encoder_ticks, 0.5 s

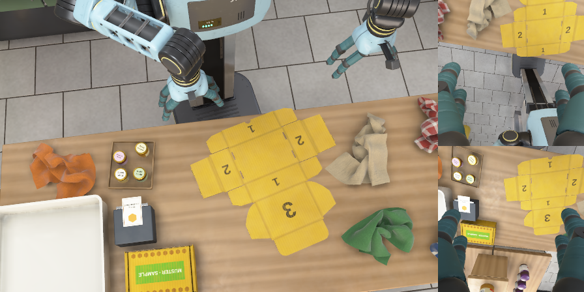R joints 156 27 -128 82 -36 101 130, 432 -161 498, 0 0 -100, 0 100 0, 112, tips 19 -66 131, 19 66 131, -19 66 131, -19 -66 131. L joints 158 26 -138 68 -35 108 -65, 456 241 535, -1 0 -100, 0 -100 0, 112, tips 19 66 131, 19 -66 131, -19 -66 131, -19 66 131. Torso joints 786. Base. Camera 863 -200 1411, -32 7 -94, 27 96 -2
3826,2361,595,2985,1637,3199,3530,112,19,-66,131,19,66,131,-19,66,131,-19,-66,131,3849,2343,479,2823,1645,3277,1304,112,19,66,131,19,-66,131,-19,-66,131,-19,66,131,786,0,0,2048

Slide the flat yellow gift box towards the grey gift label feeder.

3818,2354,595,2974,1637,3199,3527,112,19,-66,131,19,66,131,-19,66,131,-19,-66,131,3841,2341,478,2813,1643,3277,1298,112,19,66,131,19,-66,131,-19,-66,131,-19,66,131,786,-1,0,2048
